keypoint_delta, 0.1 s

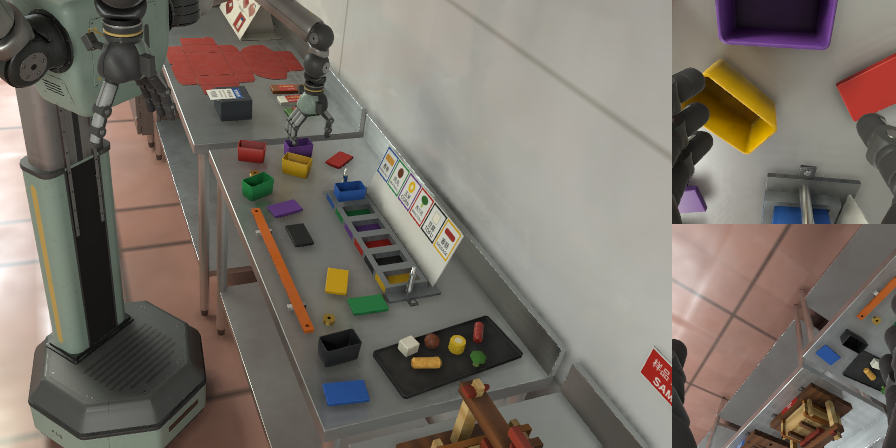R -286 552 1011, 0 100 0, 51 0 86, 126, tips 0 -75 145, 23 74 147, 0 74 147, -23 74 147. L 28 991 1844, 1 100 0, 92 -1 39, 97, tips 0 58 145, 23 -57 147, 0 -57 147, -23 -57 147. Base. Camera 1101, 6 58 81, 99 -11 0

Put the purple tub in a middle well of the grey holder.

R499499501501501500501501500 L472496540503500503496500497t500500500i500500500m500500500r500500500 B500500500
